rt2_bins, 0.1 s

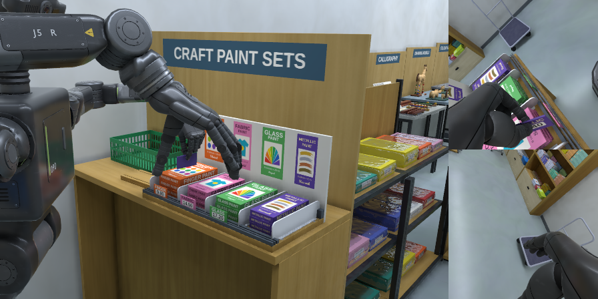R 382 -320 406, 0 0 -100, 100 0 0, 96, tips 15 -12 123, 21 106 124, 4 106 125, -13 107 122, -28 104 102. L 360 452 206, -9 11 -99, -61 78 14, 0, tips 15 -41 124, 16 -54 125, 7 -45 63, -10 -43 56, -22 -41 51. Base. Camera 376 -966 613, 8 96 -26, 100 -7 2

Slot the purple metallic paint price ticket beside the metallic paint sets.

0 128 126 128 128 128 128 0 128 128 128 128 128 128 128 128 128 128 128 128 128 128 128 128 126 129 128 128 128 255 128 128 128 128 128 128 128 128 128 128 128 128 128 128 128 128 128 128
